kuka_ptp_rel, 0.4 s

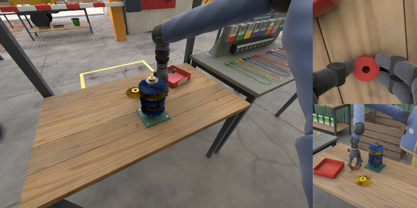R joints 117 19 -124 96 -63 22 -26, 809 -64 23, 0 -1 -100, -98 -19 0, 32, tips 0 -28 176, 15 25 178, -15 28 178. Torso joints 464. Camera 140 -7 535, 73 -3 -68, -4 -100 0

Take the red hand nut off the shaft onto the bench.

PTP_REL {A1 -0.02, A2 -0.02, A3 -0.01, A4 -0.06, A5 0.00, A6 0.03, A7 -0.04}
GRIP(36.2)
SET_thumb({thumb_x 0.0, thumb_y -11.7, thumb_z 2.3})
SET_index({index_x 0.0, index_y 6.4, index_z 1.1})
SET_middle({middle_x 0.0, middle_y 12.4, middle_z 2.9})
